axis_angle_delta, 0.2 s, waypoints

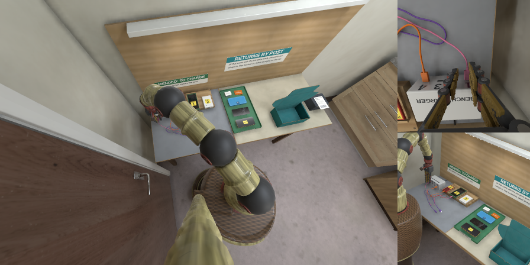R 478 588 65, 3 3 -100, -35 94 1, 23. Base. Camera 34 211 1054, 35 4 -93, 14 -99 1

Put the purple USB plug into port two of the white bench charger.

position: -0.3 -2.4 1.4; rotation: 0.63 -0.39 -0.67 8.7
base: 0.0 0.0 0.0
